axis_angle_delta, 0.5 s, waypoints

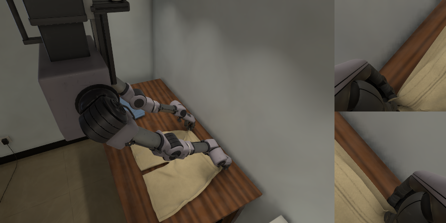R 624 -177 30, -2 0 -100, 95 33 -2, 0, tips 15 49 120, 22 61 126, 5 58 125, -11 53 122, -29 54 109. L 620 168 31, -1 0 -100, -95 31 1, 0, tips 16 -47 121, 21 -57 125, 5 -57 125, -11 -51 122, -29 -53 109. Base. Camera 10 -641 1015, 36 68 -64, 90 -44 4

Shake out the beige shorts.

right position: -0.1 -0.1 -0.1; rotation: -0.51 0.83 -0.22 1.2; thumb: 0.4 1.8 -1.0; index: -0.2 -2.0 -0.8; middle: 0.0 -1.0 -0.5; ring: 0.0 0.1 0.0; little: 0.0 0.0 0.0
left position: 0.1 0.2 -0.2; rotation: 0.50 0.78 0.38 1.5; thumb: 0.3 -2.2 -1.2; index: -0.1 1.8 -0.8; middle: 0.0 0.8 -0.5; ring: 0.0 -0.1 0.0; little: 0.0 0.0 0.0
base: 0.0 0.0 0.0
